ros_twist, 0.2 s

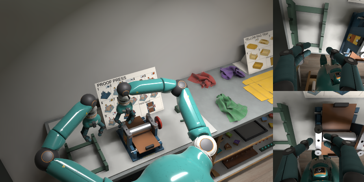R 470 -23 185, 2 0 -100, -6 -100 -1, 28, tips 0 -23 145, 12 22 146, -12 22 146. L 458 167 202, 0 0 -100, -6 -100 0, 42, tips 0 30 145, 12 -29 147, -12 -29 147. Base. Camera -372 443 1177, 65 -42 -63, -54 -84 0

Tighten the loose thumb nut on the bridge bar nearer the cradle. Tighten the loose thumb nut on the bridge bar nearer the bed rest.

right_twist: {linear: {x: -0.205, y: 0.023, z: 0.001}, angular: {x: -0.04, y: 0.00, z: 0.33}}
right_gripper: {position: 0.034}
right_thumb: {thumb_x: 0.000, thumb_y: 0.000, thumb_z: 0.000}
right_index: {index_x: 0.000, index_y: 0.000, index_z: 0.000}
right_middle: {middle_x: 0.000, middle_y: 0.000, middle_z: 0.000}
left_twist: {linear: {x: 0.000, y: 0.000, z: 0.000}, angular: {x: 0.00, y: 0.00, z: 0.00}}
left_gripper: {position: 0.042}
left_thumb: {thumb_x: 0.000, thumb_y: 0.000, thumb_z: 0.000}
left_index: {index_x: 0.000, index_y: 0.000, index_z: 0.000}
left_middle: {middle_x: 0.000, middle_y: 0.000, middle_z: 0.000}
cmd_vel: {linear: {x: 0.000, y: 0.000}, angular: {z: 0.00}}
